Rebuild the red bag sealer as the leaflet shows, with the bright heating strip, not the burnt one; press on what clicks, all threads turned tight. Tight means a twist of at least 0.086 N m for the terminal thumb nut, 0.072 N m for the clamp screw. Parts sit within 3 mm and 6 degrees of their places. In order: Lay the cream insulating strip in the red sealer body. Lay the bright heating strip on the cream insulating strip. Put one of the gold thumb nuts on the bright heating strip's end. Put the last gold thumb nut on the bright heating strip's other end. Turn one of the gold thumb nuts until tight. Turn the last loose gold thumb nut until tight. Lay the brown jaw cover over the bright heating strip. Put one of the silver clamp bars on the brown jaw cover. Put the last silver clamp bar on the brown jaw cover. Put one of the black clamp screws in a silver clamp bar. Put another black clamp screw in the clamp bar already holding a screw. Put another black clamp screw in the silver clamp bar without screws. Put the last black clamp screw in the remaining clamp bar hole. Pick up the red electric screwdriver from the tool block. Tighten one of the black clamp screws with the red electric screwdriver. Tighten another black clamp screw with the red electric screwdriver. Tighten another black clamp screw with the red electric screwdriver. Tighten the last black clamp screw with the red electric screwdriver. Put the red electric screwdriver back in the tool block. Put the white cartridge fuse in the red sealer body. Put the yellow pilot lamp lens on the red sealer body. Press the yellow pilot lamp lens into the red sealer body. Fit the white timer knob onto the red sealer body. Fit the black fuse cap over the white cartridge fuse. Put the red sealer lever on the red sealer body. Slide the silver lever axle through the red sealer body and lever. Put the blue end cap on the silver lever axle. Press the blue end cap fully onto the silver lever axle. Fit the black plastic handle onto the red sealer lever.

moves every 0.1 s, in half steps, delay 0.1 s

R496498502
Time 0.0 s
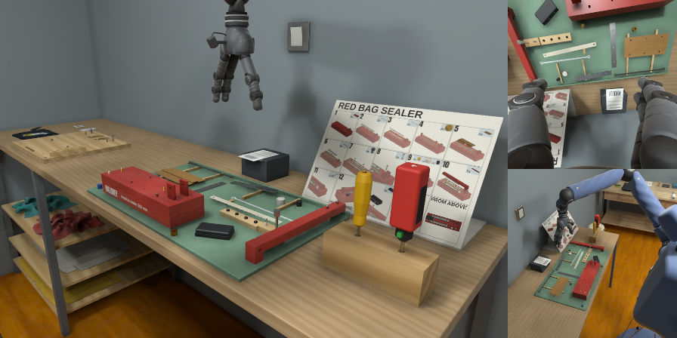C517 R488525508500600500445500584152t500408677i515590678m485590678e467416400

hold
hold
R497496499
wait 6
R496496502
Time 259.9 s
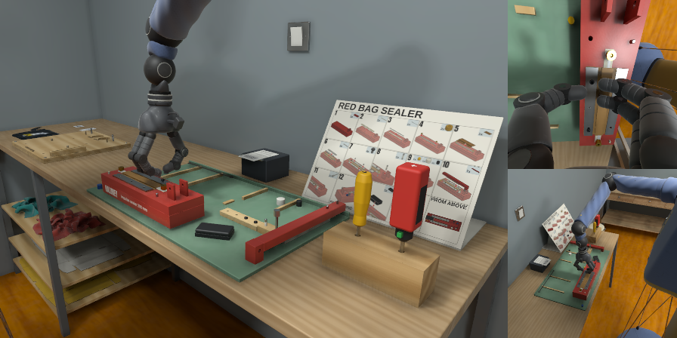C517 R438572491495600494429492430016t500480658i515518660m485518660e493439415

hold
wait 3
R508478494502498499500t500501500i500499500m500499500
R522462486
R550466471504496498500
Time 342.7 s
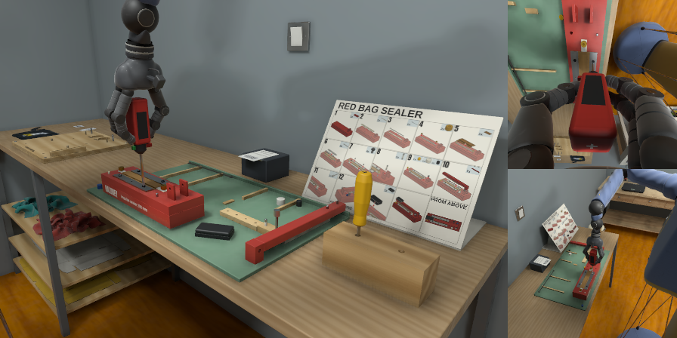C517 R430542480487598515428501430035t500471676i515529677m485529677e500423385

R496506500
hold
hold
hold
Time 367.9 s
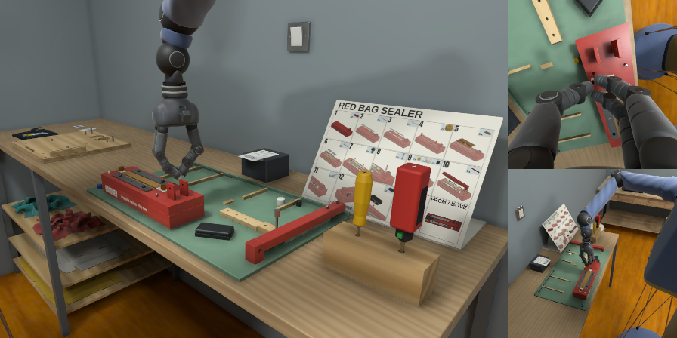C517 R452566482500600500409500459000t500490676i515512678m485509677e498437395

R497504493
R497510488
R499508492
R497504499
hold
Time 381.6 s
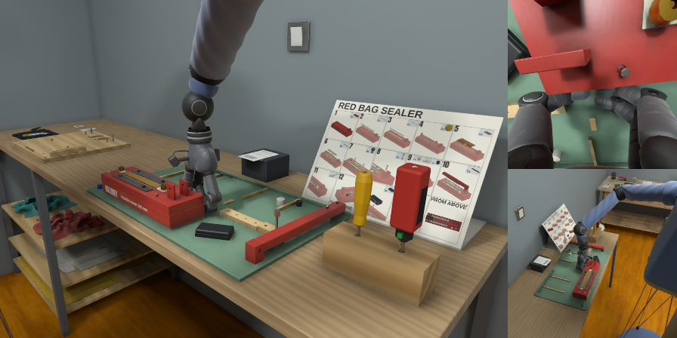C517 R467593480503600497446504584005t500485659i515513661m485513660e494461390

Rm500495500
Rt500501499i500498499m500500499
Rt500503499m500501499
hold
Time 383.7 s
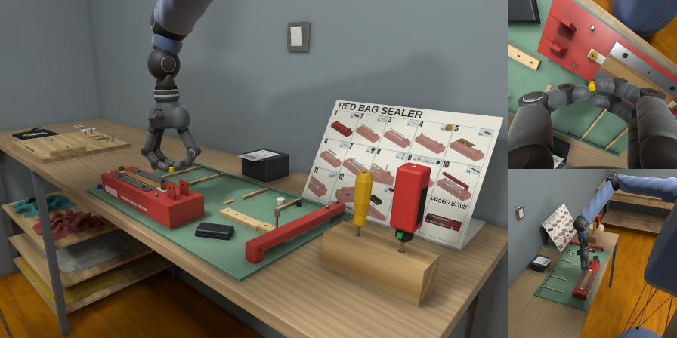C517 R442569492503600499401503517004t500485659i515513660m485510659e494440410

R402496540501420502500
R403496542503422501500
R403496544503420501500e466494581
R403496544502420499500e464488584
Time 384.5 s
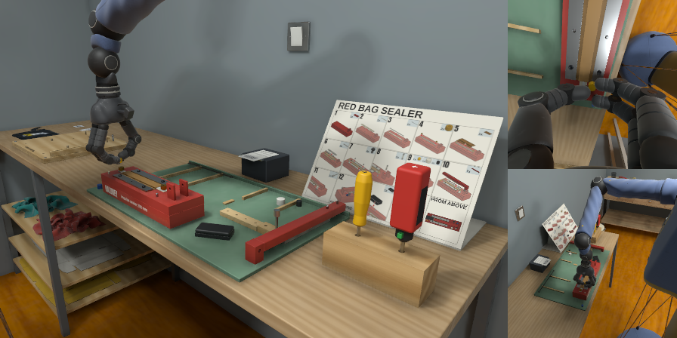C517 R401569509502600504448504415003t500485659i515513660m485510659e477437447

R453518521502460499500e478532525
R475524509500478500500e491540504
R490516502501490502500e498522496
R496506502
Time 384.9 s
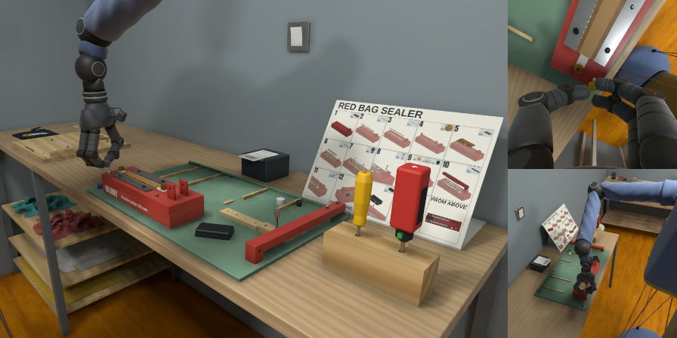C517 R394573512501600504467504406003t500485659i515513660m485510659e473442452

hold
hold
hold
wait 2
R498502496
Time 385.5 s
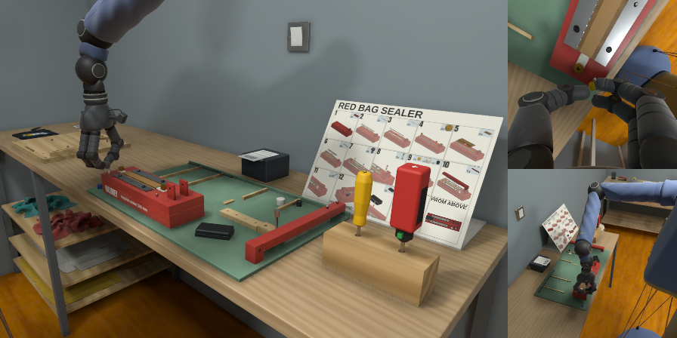C517 R394573512501600505467505406004t500485659i515513660m485510659e473442451

R501506493
R500508496
R497506499
hold
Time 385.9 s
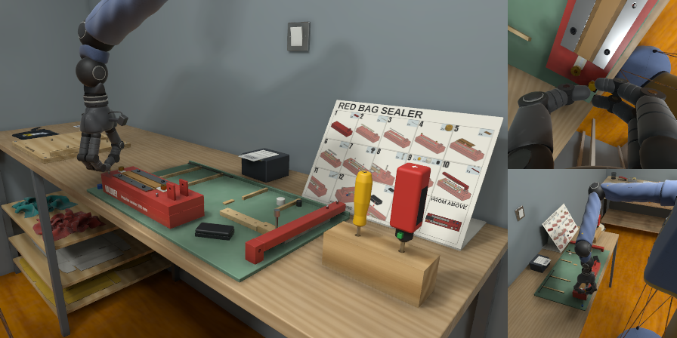C517 R395575511500600505467505406004t500485659i515513660m485510659e473444450

hold
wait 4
R498502501
R498504501
R497504499
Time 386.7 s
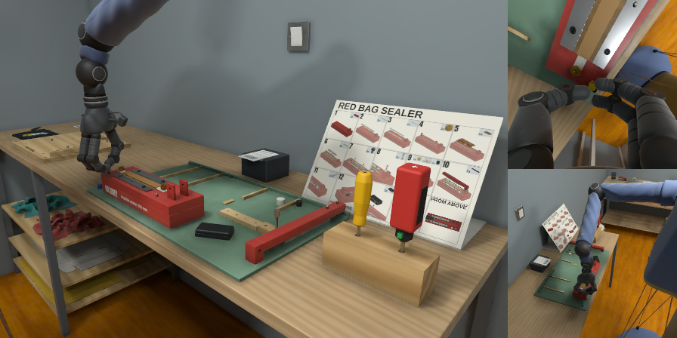C517 R395575511501600505467505406004t500485659i515513660m485510659e473444450

R497504499
R497504499
R498504501
R498504501
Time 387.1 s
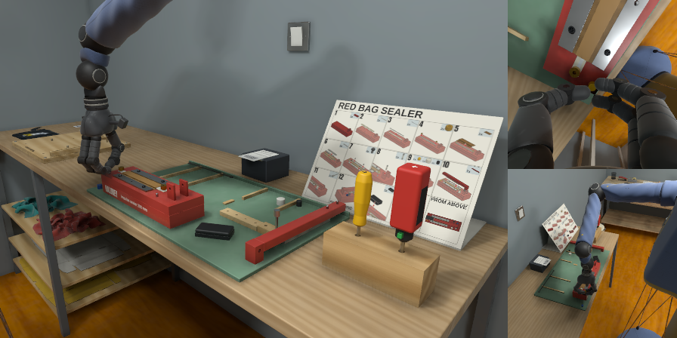C517 R395577511501600505467505406004t500485659i515513660m485510659e473445450

R496504500
R496502500
hold
hold
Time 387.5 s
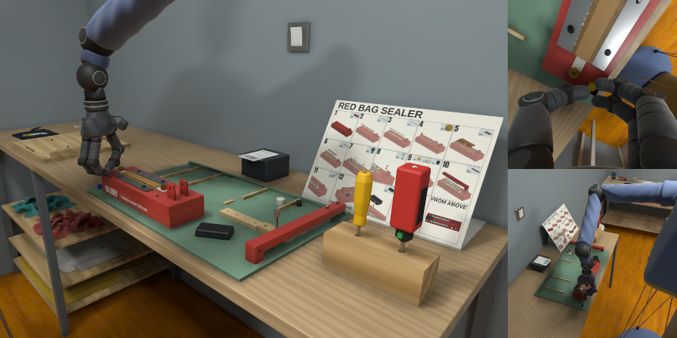C517 R395578511501600505467505406004t500485659i515513660m485510659e473446450

Rt500501500i500498499
Rt500501500i500499500
Rt500498500i500502500m500502500
Rt500497500i500503500m500503500
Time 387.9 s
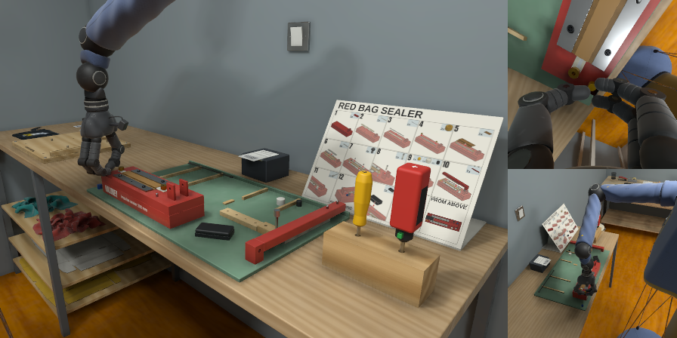C517 R395578511501600505467505406004t500485659i515513660m485510659e473446450

Rt500495500i500505500m500505500
Rt500495500i500505500m500507500
Rt500497500
Rt500499500m500504501
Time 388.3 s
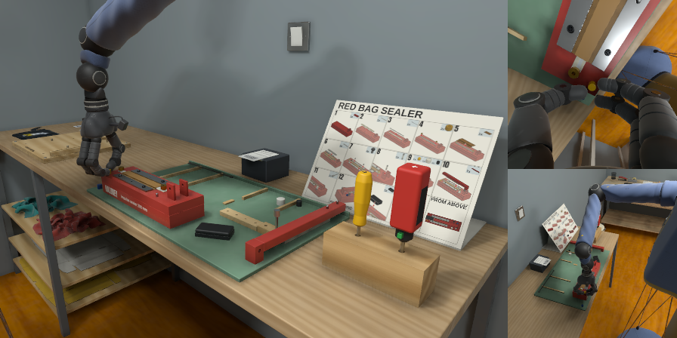C517 R395578511501600505467505406015t500479659i515518660m485517659e473446450

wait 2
R498496501
R498492501
R498488501
R496486502
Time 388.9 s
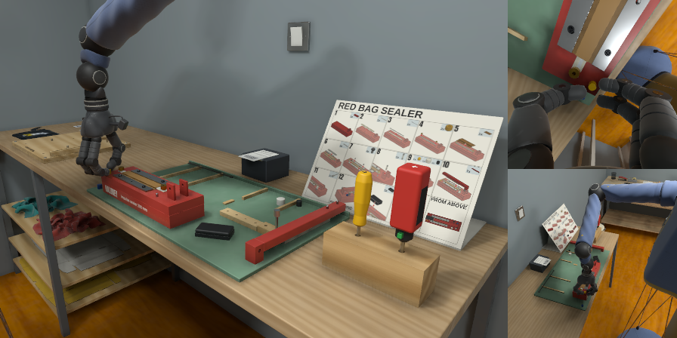C517 R395577511501600505467505406017t500479659i515519660m485518660e473445450

R499488492
R500492476
R500498471
R500502485
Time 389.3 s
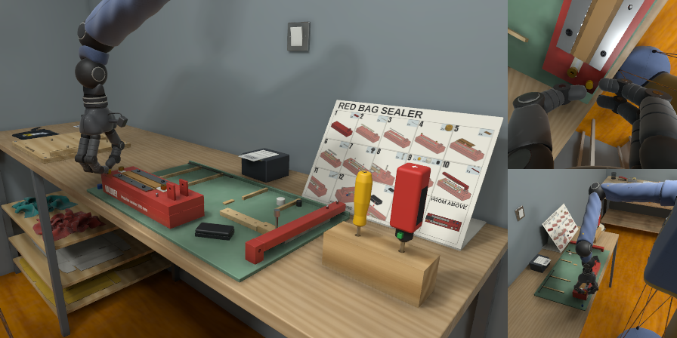C517 R395575508501600505467505406017t500479659i515519660m485518660e475444448

R499506498
R498506501499500498500
R498508501
R497510499
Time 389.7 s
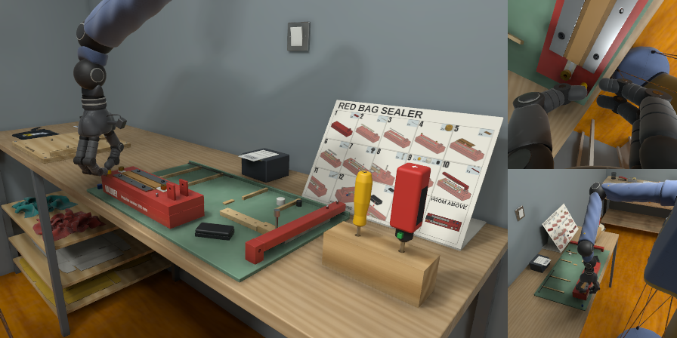C517 R395576507501600505467505406016t500480657i515519660m485518660e475445448

R497512499
R497514497
R497516497t500498504
R497516497
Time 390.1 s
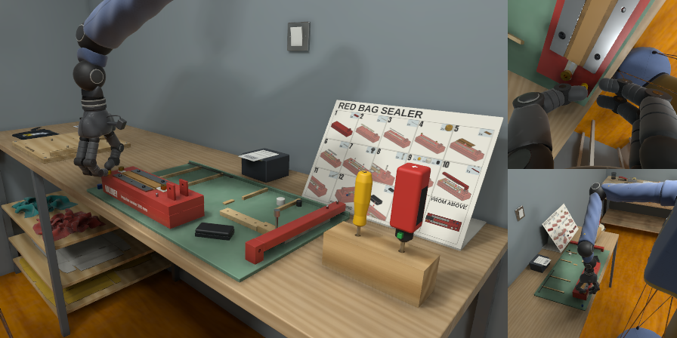C517 R395576507501600506467506406015t500481656i515519660m485518660e475445448

R496518495t500498505
Rt500497506
R498516495t500496507
Rt500496508
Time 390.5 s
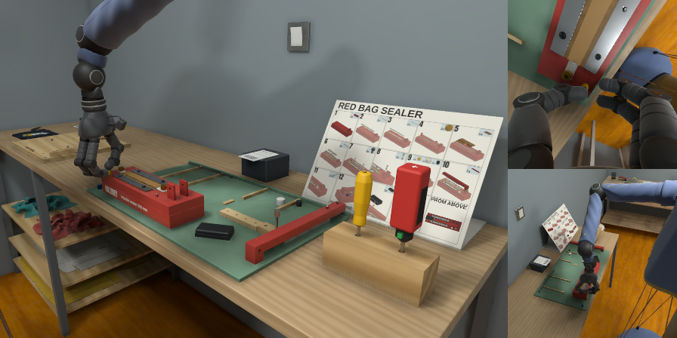C517 R395577508502600506467506406014t500482655i515519660m485518660e475445448

hold
Rt500495509
hold
R496512495t500494509
R496502495t500493509
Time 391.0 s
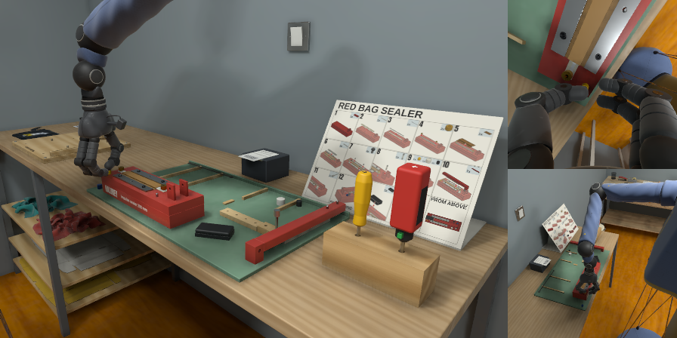C517 R395576507502600506467506406014t500482658i515519660m485518660e475445448

R496496495
R497494497
R498496510t500494505
R497500528t500494503
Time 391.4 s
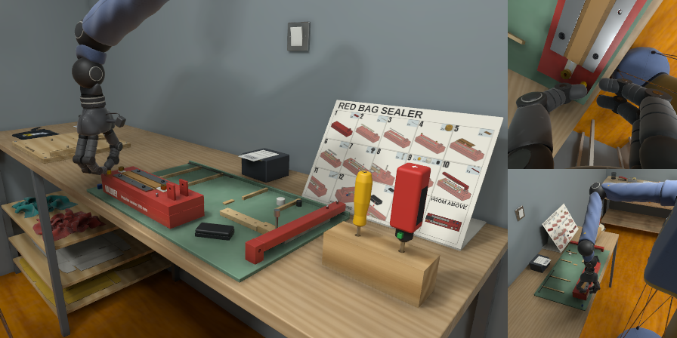C517 R395574507501600505467505406017t500479663i515519660m485518660e475444448

R494506531t500495501
R495512518t500497500
R496512506t500503496
R497512499t500505495
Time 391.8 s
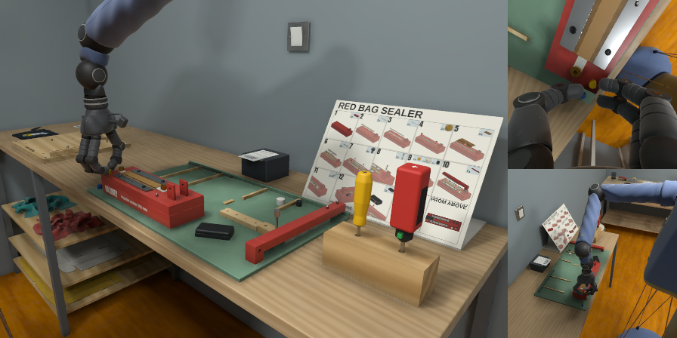C517 R395577512501600504467505406020t500476663i515519660m485518660e473446451

R497510499
hold
Rt500501499
Rt500504499i500496500m500496500
Rt500505500i500495500m500495500
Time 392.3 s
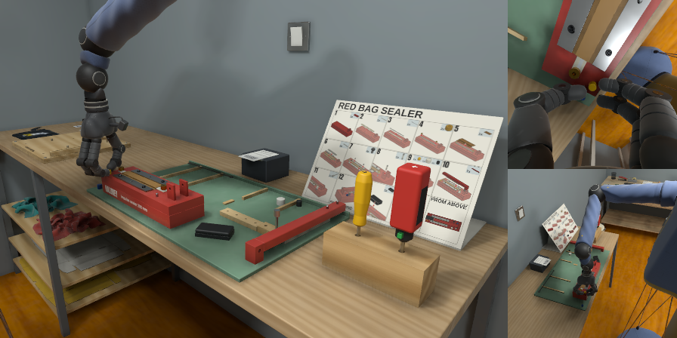C517 R395578511501600505467505406016t500480659i515519660m485518660e473447451

R497500499i500495500m500495500
Rt500504500i500495500m500495500
Rt500504500i500495500m500495500
Rt500499499i500499500m500495500
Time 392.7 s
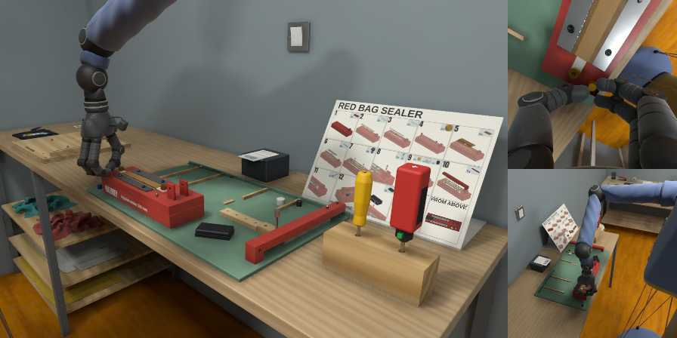C517 R395578511501600505467505406006t500485659i515513660m485512660e473447450

Rt500500499m500498500
Rt500501498i500498499m500500499
Ri500499499
R498498501t500502499i500498499m500500499
R498496501
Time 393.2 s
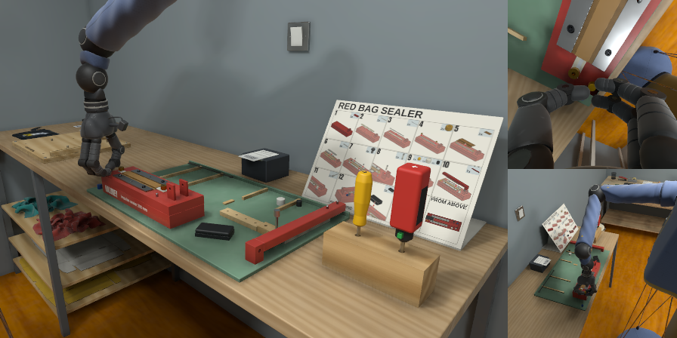C517 R395578511501600505467505406004t500485658i515513660m485510659e473447450

R498494501
hold
hold
R496496502t500501500
hold
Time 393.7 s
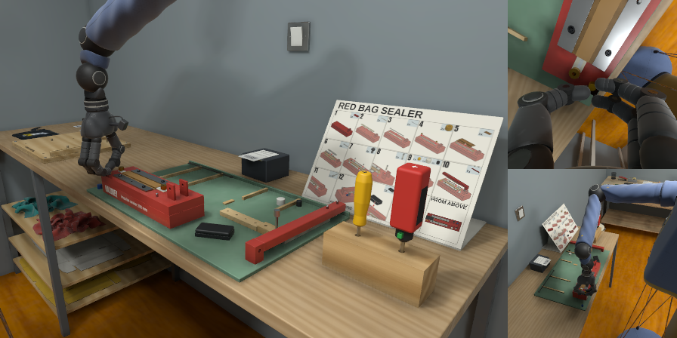C517 R395578511501600505467505406003t500485658i515513660m485509659e473446450

hold
Ri500497499
hold
Ri500498499
Ri500499500
Rt500499500i500501500m500501500
Rt500497500i500502500m500503500
Rt500496500i500504500m500504500
Rt500495500i500505500m500505500
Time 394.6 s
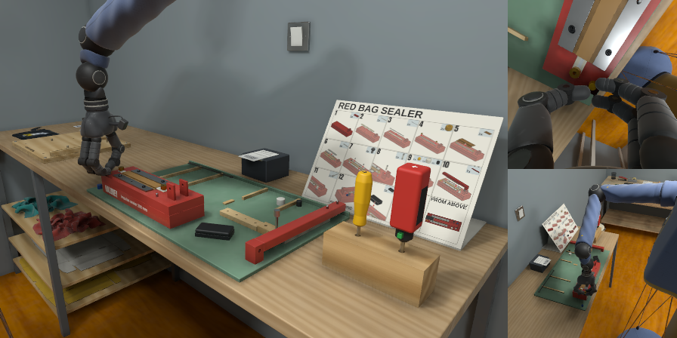C517 R395577511501600505467505406006t500484658i515515660m485511659e473446450

Rm500506500
Rm500505501
Rm500504501
hold
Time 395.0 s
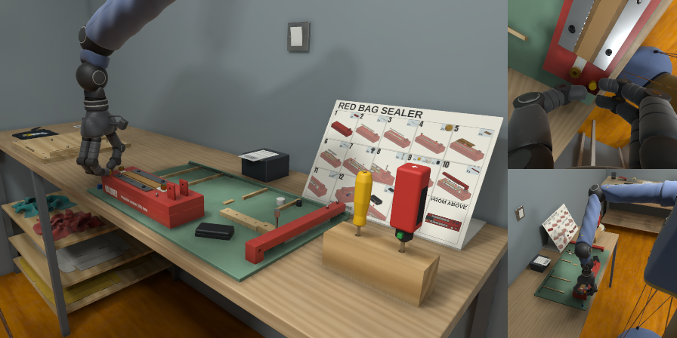C517 R395577511501600505467505406015t500480658i515519661m485517660e473446450

hold
R498492501e504490498
R498486501
R497478499
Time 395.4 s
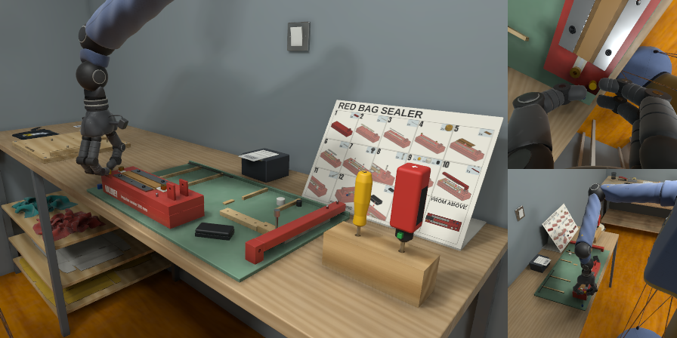C517 R395576512501600505467505406016t500480658i515519661m485518660e473444451

R497474499
R498480501
hold
hold
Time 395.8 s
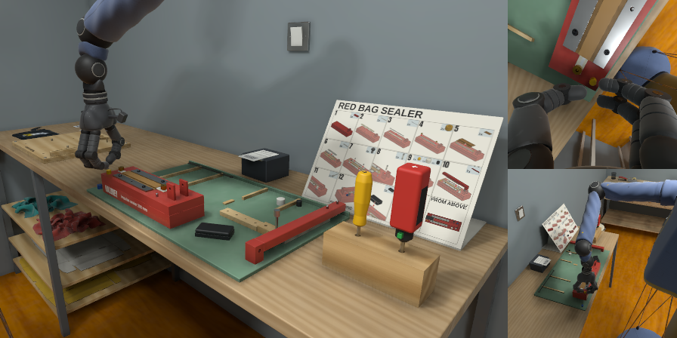C517 R395573511501600505467505406016t500480658i515519661m485518660e473442451

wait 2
R498478501
R498462501
R496472502
R496490500
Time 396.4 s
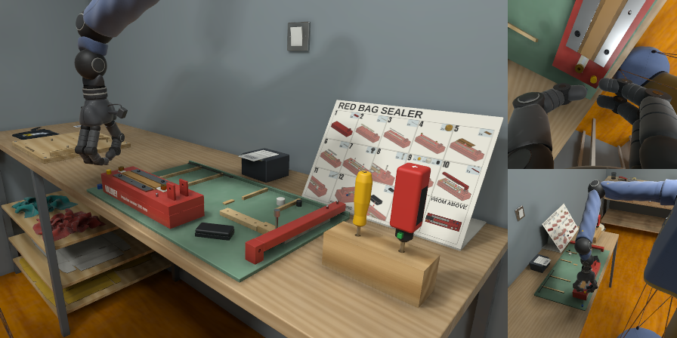C517 R395568511501600505467505406016t500480658i515519661m485518660e474439451

hold
hold
Rt500500501
Rt500492508i500508507m500509508
Rt500470519i500530518m500531518
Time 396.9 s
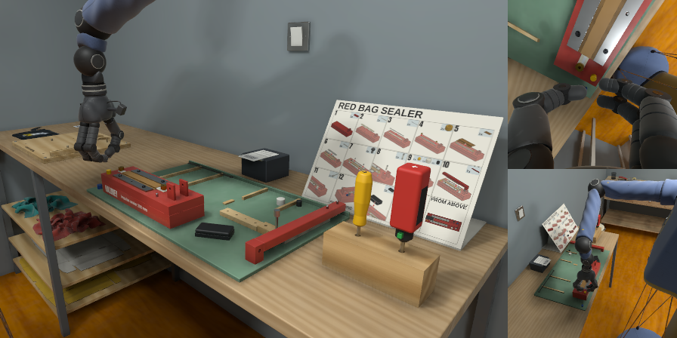C517 R395568511501600505467505406017t500479659i515519661m485519660e474439451

Rt500447520i500549519m500549519
Rt500444511i500557511m500557511
Rt500461501
Rt500477496i500521498
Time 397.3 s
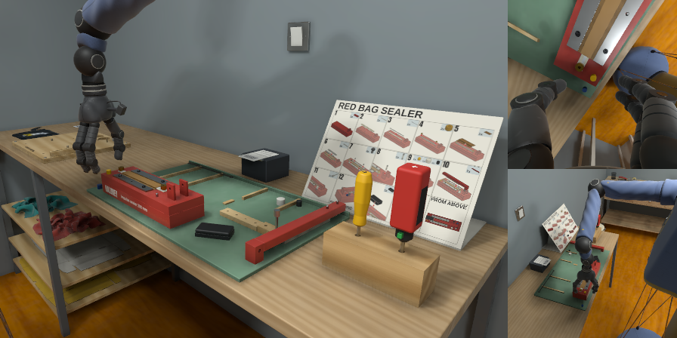C517 R395568511501600505467505406137t500419680i515579681m485579681e474439451

Rt500489497i500511497m500511497
Ri500507498m500507498
Rt500497499
R500498500t500504500i500497500m500497500
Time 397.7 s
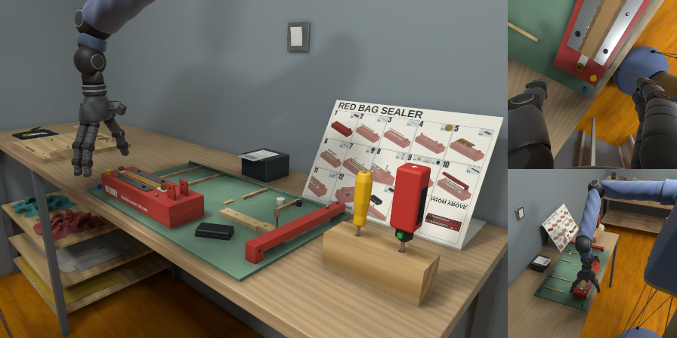C517 R395568511501600505467505406152t500409677i515589678m485589678e474439451

R516494497500502500500t500512500i500488500m500488500
R536490492500504500500t500512500
R549490491500506500500t500510499i500490499m500490499
R551494490500506500500t500507499i500490499m500490499
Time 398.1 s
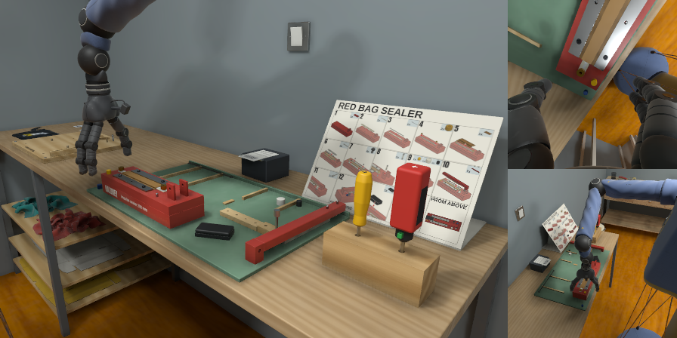C517 R400566510501600505465505407136t500420677i515578679m485578679e478437445

R552498490500506500500t500506500i500489500m500489500
R553498491500506500500t500506500i500488500m500488500e524488461
R553498491498506501500t500507500i500488500m500488500
R551498492498504501500t500507500i500488500m500488500
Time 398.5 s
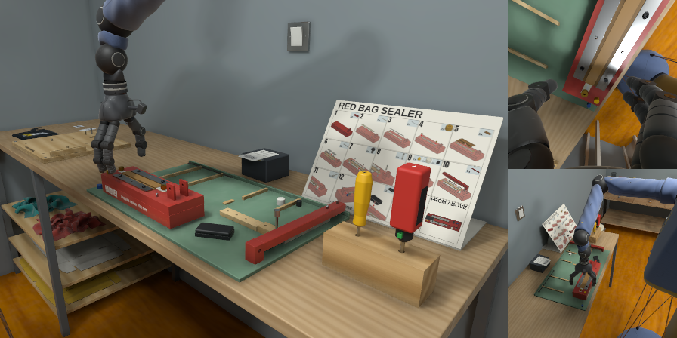C517 R412566508501600505461505408115t500428677i515565678m485565678e483435437

R552498490500504500500t500508500i500488500m500488500
R554498489500506500500t500508500i500488500m500488500
R554498489500506500500t500509500i500488500m500488500
R553498491499506498500t500509500i500488500m500488500
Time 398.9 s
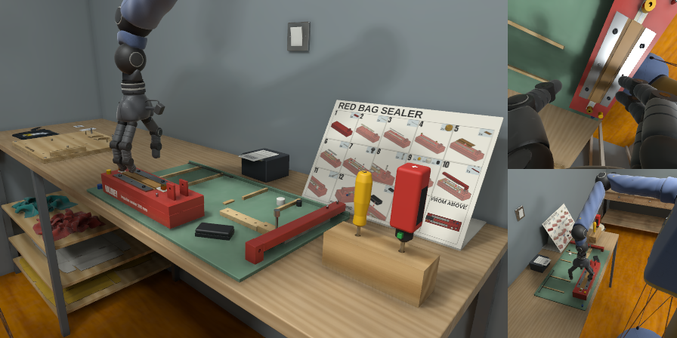C517 R425566506500600504457504410091t500437677i515551678m485551678e488433428

R551498490499506498500t500510500i500488500m500488500
R551498490500506500500t500510500i500488500m500488500
R552498490500506500500t500511500i500488500m500488500
R553498491500506500500t500512500i500488500m500488500
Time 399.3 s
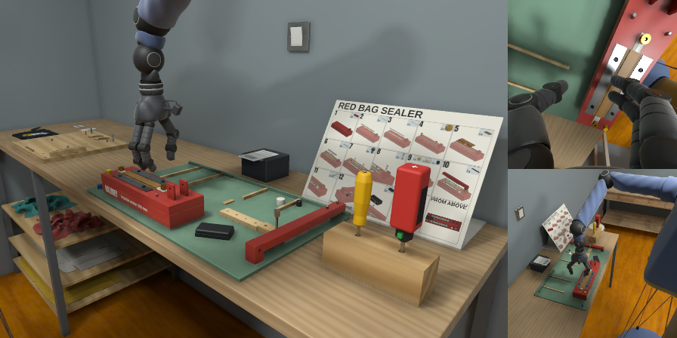C517 R437566504501600504453504412066t500449677i515537678m485537678e491432420

R552498490500506500500t500512500i500495500m500495500e511490471
R552498490500506500500t500512500i500495500m500495500
R553496491499506498500t500512500i500496500m500496500
R553496491499506498500t500508500i500499500m500499500
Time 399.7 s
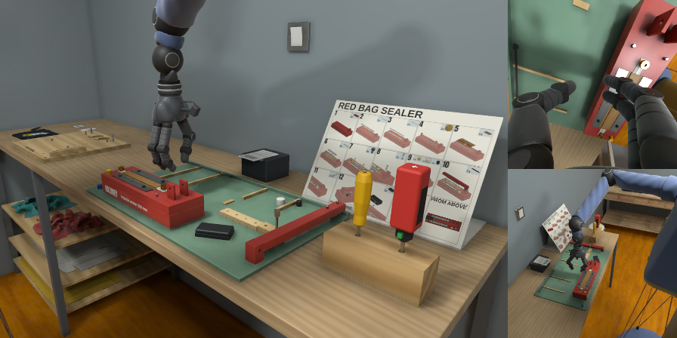C517 R449566502501600503449503414043t500463677i515529678m485529678e494430414

R553496491500504500500t500507498i500493498m500493498
R553498491500506500500t500503500i500499500m500499500
R552498490500506500500t500506499i500495499m500495499
R552498490500506500500t500513496i500491497m500491497
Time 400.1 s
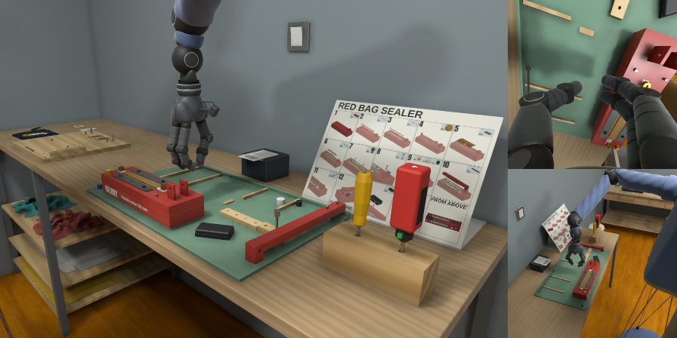C517 R461566500501600503446503416031t500471676i515524677m485524677e496429408

R552498490499506498500t500501500i500499500m500499500
R551498492499504498500i500504501m500504501
R553496491500506500500t500494503
R552496490500506500500
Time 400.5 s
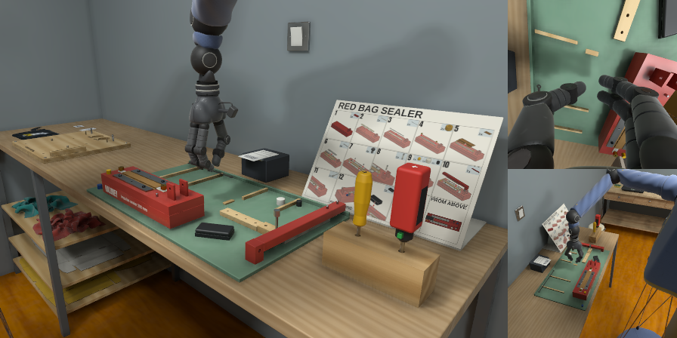C517 R473566498501600503442503418026t500474676i515523677m485523677e497429403

R551498490498506501500e503496488
R552498490499506498500e503494488
R552496490499506498500
R554496489
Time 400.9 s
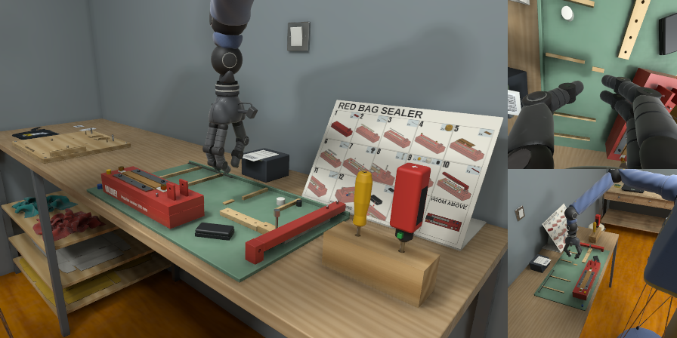C517 R485566495501600502439502421030t500473677i515525678m485525678e498427399

R553498491500504500500
R553498491500506500500
R552496490499506498500
R551498490499506498500
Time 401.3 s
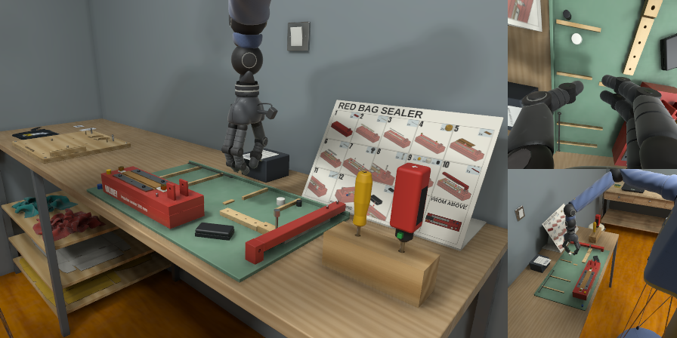C517 R498566493500600502436501424030t500473677i515525678m485525678e499427396

R551500490500506500500
R552506490500506500500
R551514490499506498500
R541524493499506498500
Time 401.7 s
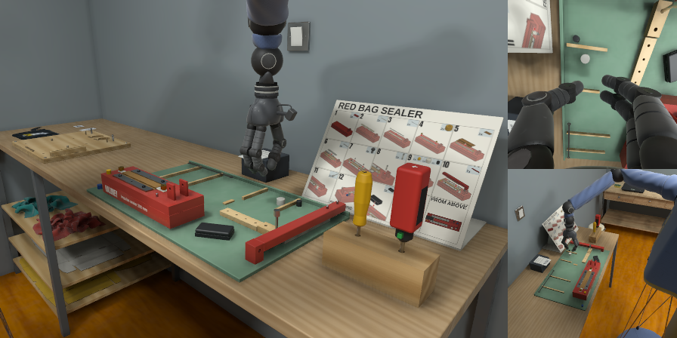C517 R510567491500600501432501426030t500473677i515525678m485525678e499429395

R524536496499506498500e495526513
R513546499499506498500e493532519
R504546500e493534519
R497542499
